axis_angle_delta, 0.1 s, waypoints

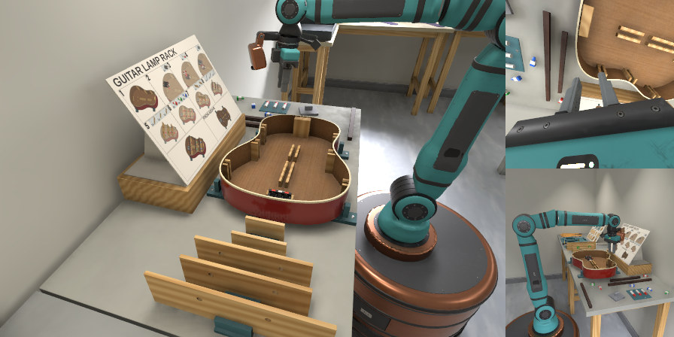R 537 -130 194, 9 3 -100, -17 99 2, 30. Camera 636 788 549, 0 -80 -60, -100 1 -2

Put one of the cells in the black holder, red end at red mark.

position: -1.2 -10.9 3.3; rotation: -0.03 0.19 -0.98 19.7
